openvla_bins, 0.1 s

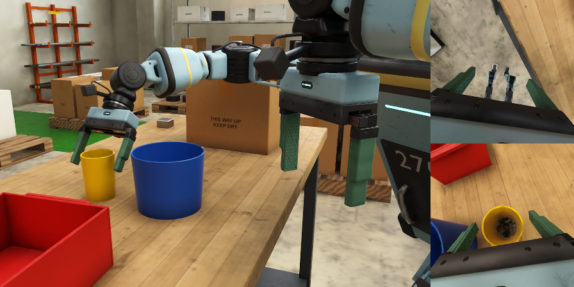R -257 41 876, -26 92 -31, -90 -11 42, 109. L 120 37 468, 0 96 27, -40 -24 88, 110. Camera 354, 0 -96 -27

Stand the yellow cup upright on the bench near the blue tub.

128 113 124 128 128 128 253 128 128 128 128 128 128 255
